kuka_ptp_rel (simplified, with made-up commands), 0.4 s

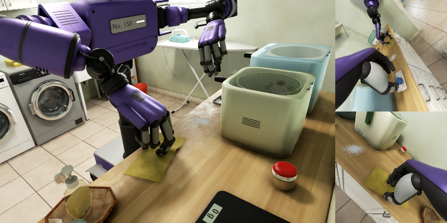R joints -38 117 28 127 61 -41 62, 664 -429 27, -2 0 -100, 98 21 -2, 40, tips 26 49 218, 42 114 219, 11 115 219, -17 70 116, -38 68 104. L joints 97 51 -84 129 81 -54 -5, 614 125 147, 32 -1 -95, -14 99 -5, 56, tips 26 -41 218, 41 -122 220, 11 -123 219, -17 -70 116, -37 -68 105. Torso joints 413. Camera 1149 -890 515, -58 67 -47, 78 62 -7

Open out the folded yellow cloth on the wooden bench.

R: GRIP(3.5)
R: SET_thumb({thumb_x 1.6, thumb_y 21.7, thumb_z -5.3})
R: SET_index({index_x -1.3, index_y -12.8, index_z -3.5})
R: SET_middle({middle_x -0.8, middle_y -13.3, middle_z -3.8})
R: SET_ring({ring_x 0.2, ring_y 0.3, ring_z -8.0})
R: SET_little({little_x 1.1, little_y 1.5, little_z -6.7})
L: GRIP(55.3)
